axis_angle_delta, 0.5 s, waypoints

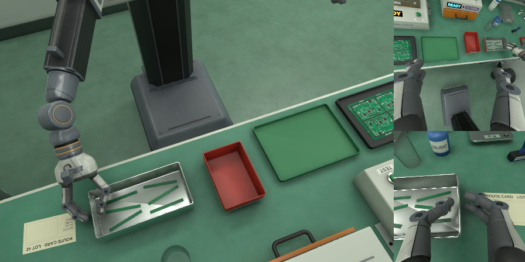R 742 -409 904, 77 -1 -64, -1 -100 0, 19, tips 0 -18 144, 12 18 146, -12 18 146. L 560 187 1223, 49 -32 -81, -19 -95 26, 126, tips 0 75 145, 12 -74 147, -12 -74 147. Camera 1009 -219 1614, -48 15 -87, 34 94 -2

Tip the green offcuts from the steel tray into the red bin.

right position: 0.3 0.1 -0.5; gripper: 2.0; thumb: 0.0 -0.1 0.1; index: 0.0 0.0 0.1; middle: 0.0 0.0 0.1
left position: 0.0 0.0 0.0
